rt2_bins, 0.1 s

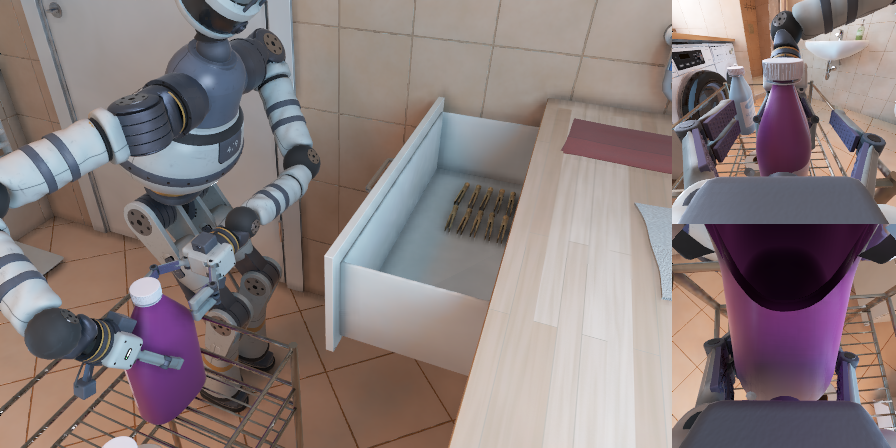R 199 -457 15, 6 62 -78, 100 -10 0, 82. L 202 -407 99, -6 -100 -7, -100 6 -1, 110. Camera 742 -917 739, -32 75 -58, 92 40 0

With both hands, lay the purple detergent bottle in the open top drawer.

0 128 128 128 128 128 128 102 128 127 128 128 128 128 21
